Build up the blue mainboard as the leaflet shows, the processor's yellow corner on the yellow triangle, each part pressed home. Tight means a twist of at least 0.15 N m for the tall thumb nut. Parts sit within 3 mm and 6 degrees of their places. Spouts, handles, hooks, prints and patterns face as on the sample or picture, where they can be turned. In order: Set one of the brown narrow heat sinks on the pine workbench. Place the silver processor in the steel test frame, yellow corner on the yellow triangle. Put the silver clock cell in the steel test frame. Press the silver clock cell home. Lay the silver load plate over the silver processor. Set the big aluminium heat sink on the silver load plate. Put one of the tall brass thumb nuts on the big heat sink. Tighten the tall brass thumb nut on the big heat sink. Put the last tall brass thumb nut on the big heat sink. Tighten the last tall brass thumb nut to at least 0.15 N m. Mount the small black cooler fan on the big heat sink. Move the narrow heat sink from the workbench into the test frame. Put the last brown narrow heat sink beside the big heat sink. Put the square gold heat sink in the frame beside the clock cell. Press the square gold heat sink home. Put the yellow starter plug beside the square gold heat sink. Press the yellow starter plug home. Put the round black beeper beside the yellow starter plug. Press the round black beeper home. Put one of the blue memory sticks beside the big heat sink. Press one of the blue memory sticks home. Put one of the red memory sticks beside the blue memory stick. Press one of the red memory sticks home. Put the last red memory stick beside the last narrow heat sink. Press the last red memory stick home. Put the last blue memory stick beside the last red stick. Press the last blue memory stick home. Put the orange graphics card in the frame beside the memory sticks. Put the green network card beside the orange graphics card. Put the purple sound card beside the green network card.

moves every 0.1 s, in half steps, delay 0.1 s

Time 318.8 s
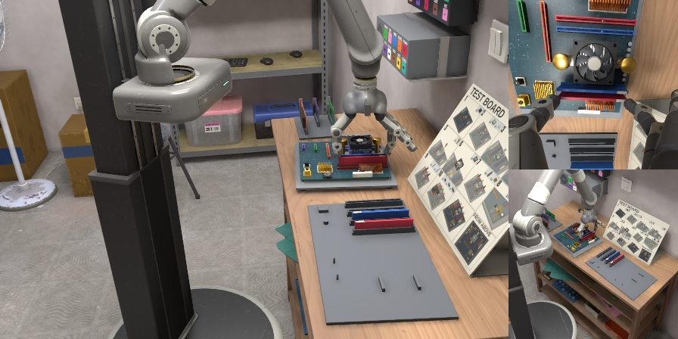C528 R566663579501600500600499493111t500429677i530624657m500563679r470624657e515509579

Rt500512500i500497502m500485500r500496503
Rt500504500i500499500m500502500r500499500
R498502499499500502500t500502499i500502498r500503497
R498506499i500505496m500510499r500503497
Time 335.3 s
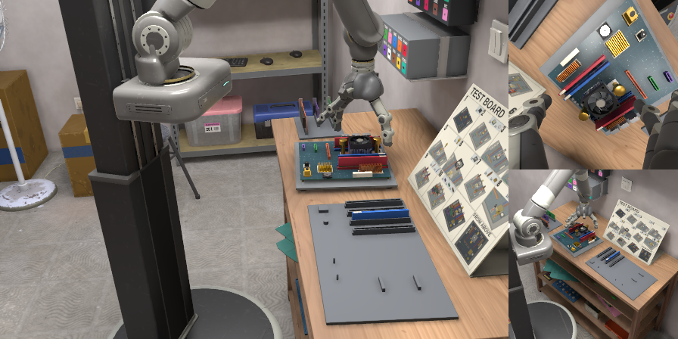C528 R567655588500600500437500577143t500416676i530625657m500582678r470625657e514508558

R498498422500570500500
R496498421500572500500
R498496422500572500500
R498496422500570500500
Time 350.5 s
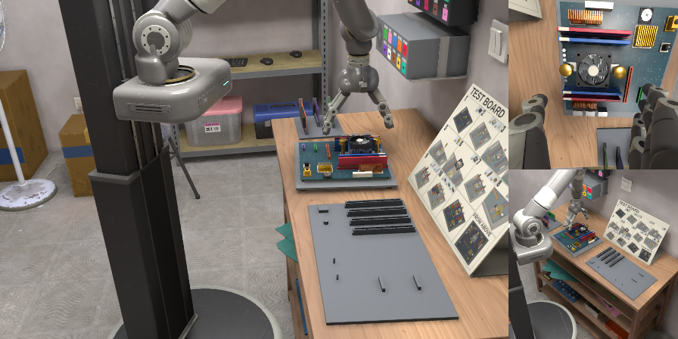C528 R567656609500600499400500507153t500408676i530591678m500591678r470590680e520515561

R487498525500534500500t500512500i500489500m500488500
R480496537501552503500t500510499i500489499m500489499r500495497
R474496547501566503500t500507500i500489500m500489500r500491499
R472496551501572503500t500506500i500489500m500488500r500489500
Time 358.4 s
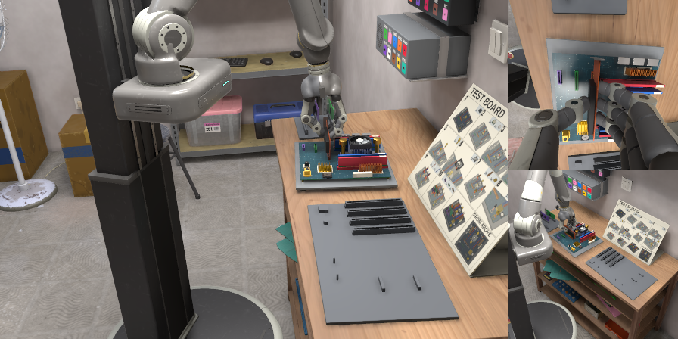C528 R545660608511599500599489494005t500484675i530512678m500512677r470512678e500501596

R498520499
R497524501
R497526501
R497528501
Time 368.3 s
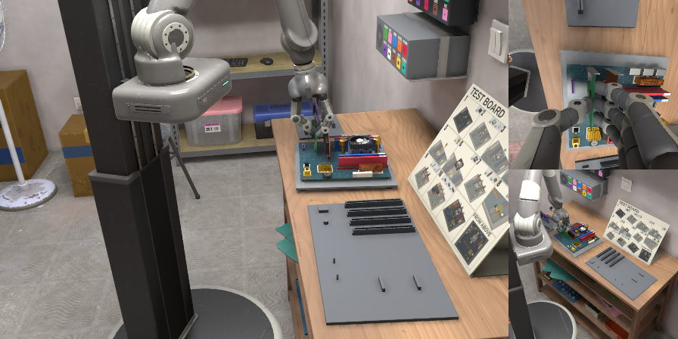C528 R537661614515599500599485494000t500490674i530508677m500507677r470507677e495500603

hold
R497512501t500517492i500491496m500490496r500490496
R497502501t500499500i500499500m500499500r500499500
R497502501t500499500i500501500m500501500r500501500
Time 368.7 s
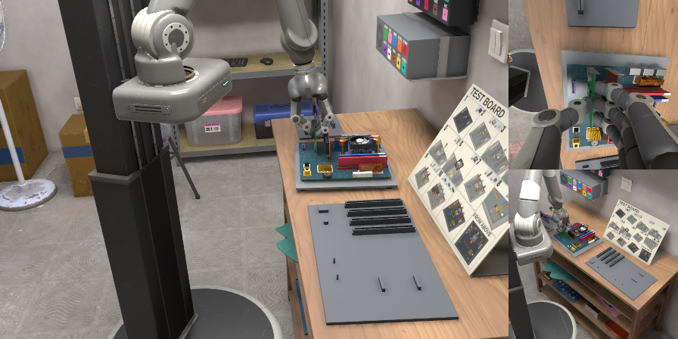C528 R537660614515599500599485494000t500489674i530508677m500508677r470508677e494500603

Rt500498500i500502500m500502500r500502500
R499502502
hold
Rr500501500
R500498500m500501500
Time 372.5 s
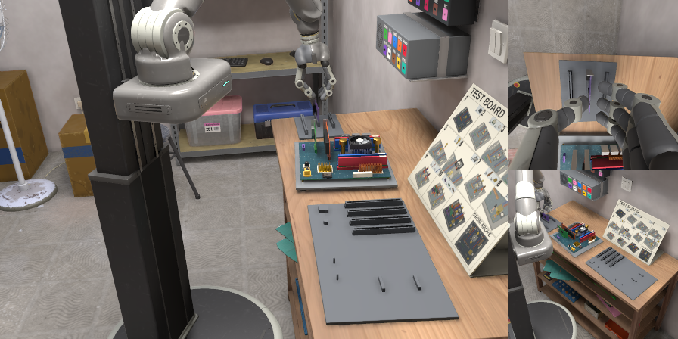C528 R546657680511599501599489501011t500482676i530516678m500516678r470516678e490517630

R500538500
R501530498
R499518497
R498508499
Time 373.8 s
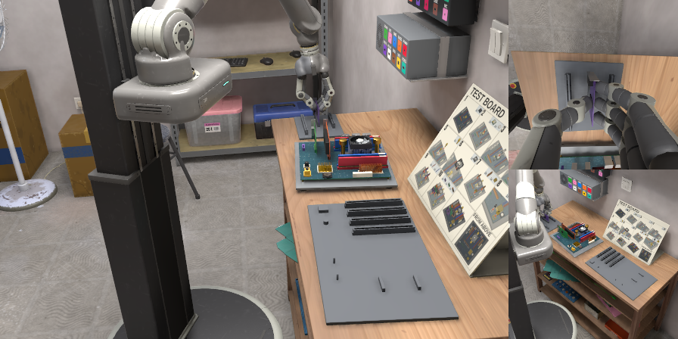C528 R546666679512599500599488501000t500487676i530510678m500510678r470510678e491523634

R500490500t500515492i500493496m500493496r500493496
R500474500t500527484i500487493m500487493r500487493
R492462490t500532480i500483492m500483492r500483492
R476464474
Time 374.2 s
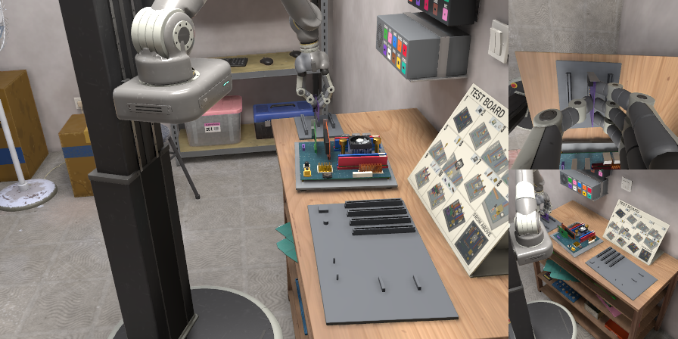C528 R545661679512599500599488501000t500490675i530509677m500509677r470509677e490519632

R458470456500502500500t500530482
R445480444
R437486434498504499500
R437490427498504499500
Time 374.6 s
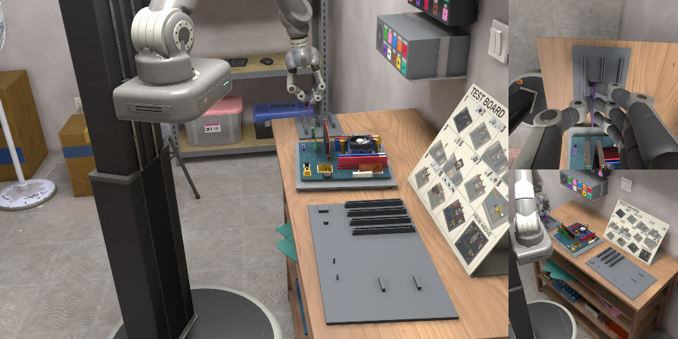C528 R534656667512599500599488499000t500490674i530509677m500509677r470509677e483508626

R443492419500504500500
R456492410500504500500
R473490405
R489490402497504501500
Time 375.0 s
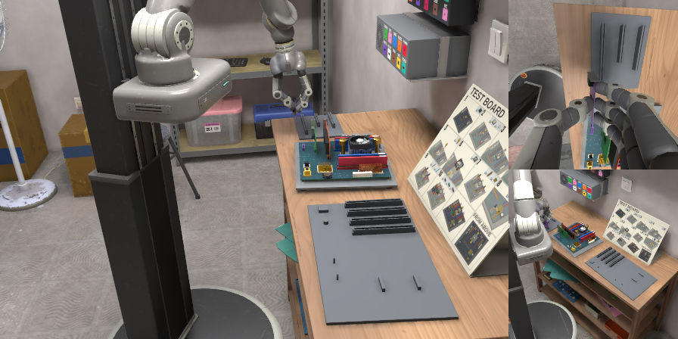C528 R525654650513599500599487497000t500490674i530509677m500509677r470509677e478501620

R502492403
R513492405500504500500
R520496409
R519502418498502499500
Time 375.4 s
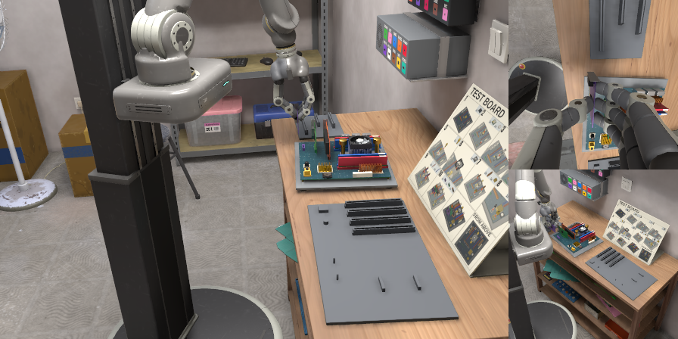C528 R526652629514599500599486494000t500490674i530509677m500509677r470509677e480495609

R514512438498502499500
R508524467
R503524488
hold
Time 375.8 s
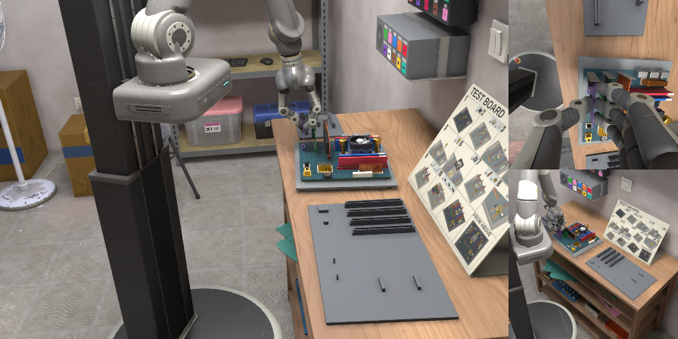C528 R528657617514599499599486494000t500490674i530509677m500509677r470509677e487496604

hold
hold
hold
R498510499498502499500t500531481i500482492m500482492r500482492
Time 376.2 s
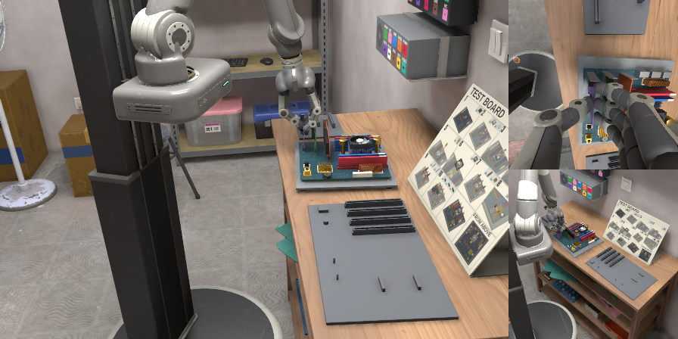C528 R528657617514599499599486493000t500490674i530509677m500509677r470509677e486496605

R497516498499502497500
R497516501
R500512500
R498512499
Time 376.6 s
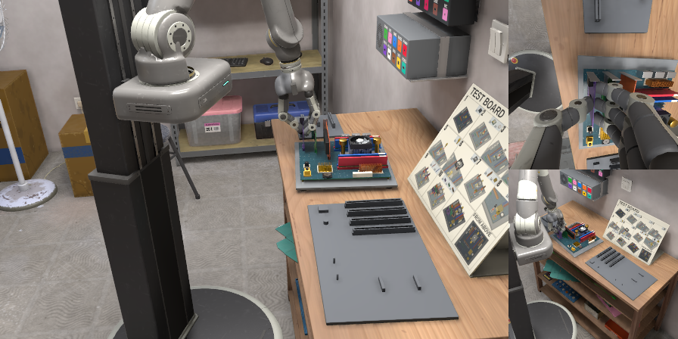C528 R528659617515599498599485493000t500490674i530509677m500509677r470509677e487497607

R498514499
R498518499
R498524499t500532480
R498526499
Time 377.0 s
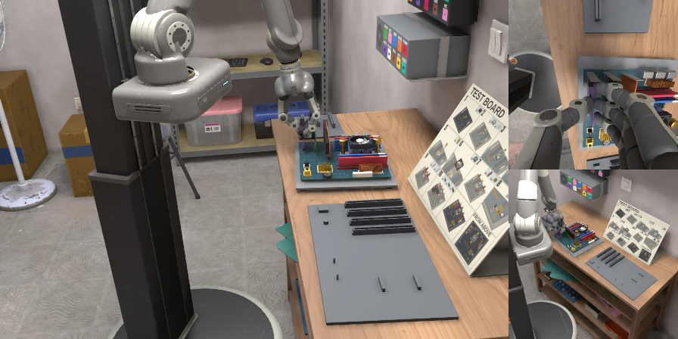C528 R528660617516599499598484493000t500491674i530509677m500509677r470509677e488498608

R496528500
hold
hold
R498522499
hold
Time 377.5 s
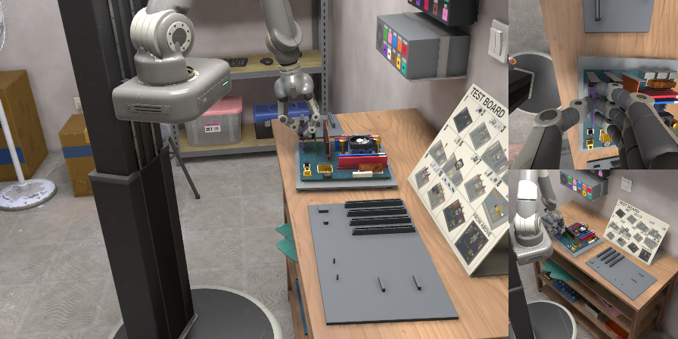C528 R528661617516599499598484493000t500491674i530509677m500509677r470509677e488499609

R498520499t500524486i500487494m500486494r500486494
R498512499t500509496i500495498m500495498r500495498
R498504499t500499500i500501500m500501500r500501500
R498502499t500498500i500502500m500502500r500502500
Rt500498500i500502500m500502500r500502500
hold
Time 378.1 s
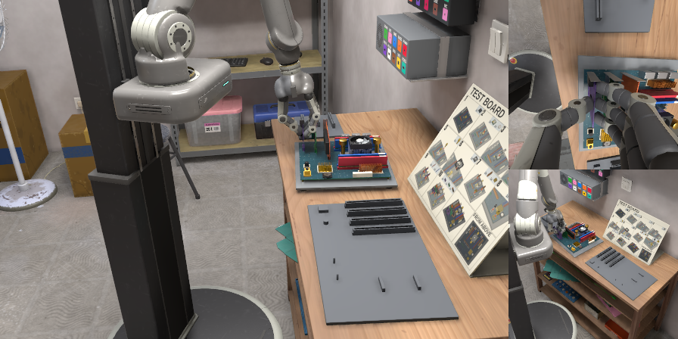C528 R528661617515599498599484493000t500489674i530511677m500511677r470511677e488499609

hold
hold
R500498500
R500490500
R500478500
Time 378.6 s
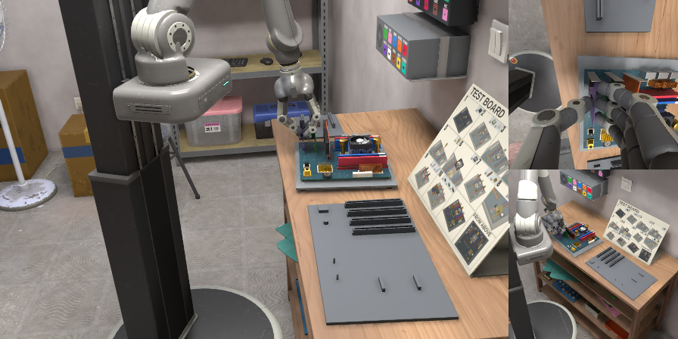C528 R528661617515599498599485493001t500488674i530512677m500512677r470512677e488499609

R500466500
R500460500
R500466500t500498500i500501500m500501500r500501500
R500476500t500497501i500502501m500502501r500502501
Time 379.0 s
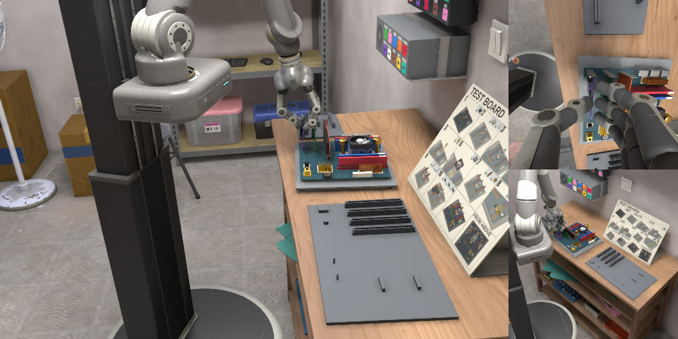C528 R528654617515599499599485493001t500488674i530512677m500512677r470512677e483494605

R500488500t500496501
hold
R500500500i500501500m500501500r500501500
hold
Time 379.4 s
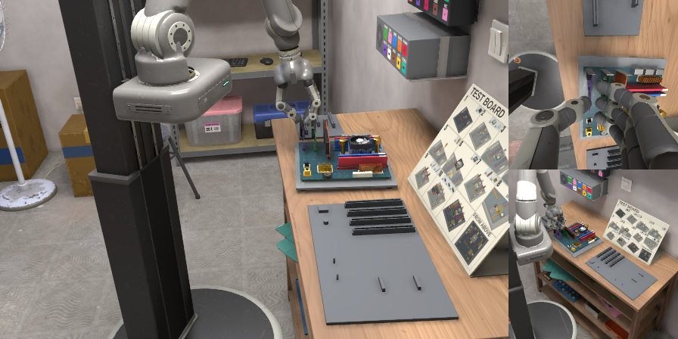C528 R528651617515599498599485493006t500484675i530514678m500514678r470514678e481492603

R500496500t500495501i500505500m500505500r500505500
R500482500t500487501i500513500m500513500r500513500
R498464499t500479500i500520500m500520500r500520500
R489444498501500503500t500474500i500525500m500525500r500525500
R479432499500500507500t500478500i500521500m500521500r500521500
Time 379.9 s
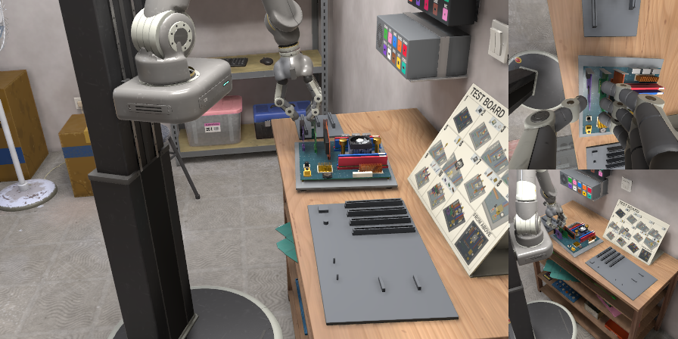C528 R528647617515599499599485493028t500474676i530525678m500525678r470525678e478489600

R464436497501500514500
R453448497500500519500
R456462499501500517500
R467476501501500514500
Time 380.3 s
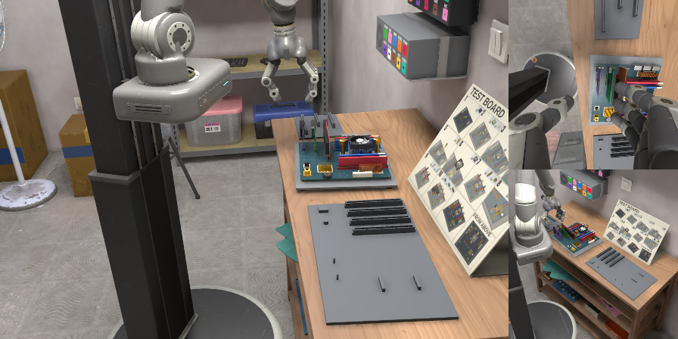C528 R520633617506600499600494493068t500454676i530545678m500545678r470545678e468482588

R482488499
hold
hold
hold
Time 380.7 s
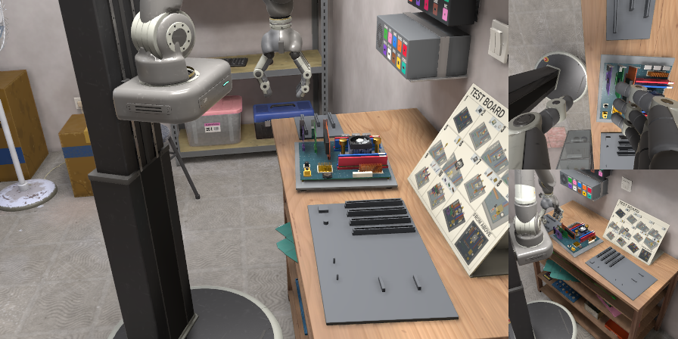C528 R515630617500600500600500493070t500453676i530545678m500545678r470545678e465481585

hold
hold
hold
hold
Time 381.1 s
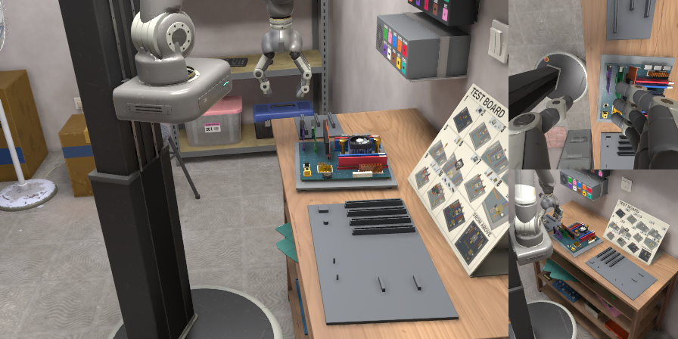C528 R515630617500600500600500493070t500453676i530545678m500545678r470545678e466481585

hold
hold
hold
hold
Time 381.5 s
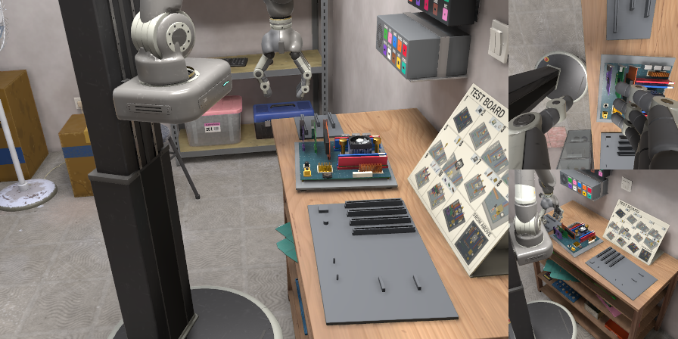C528 R515630617500600500600500493070t500453676i530545678m500545678r470545678e466481585

done
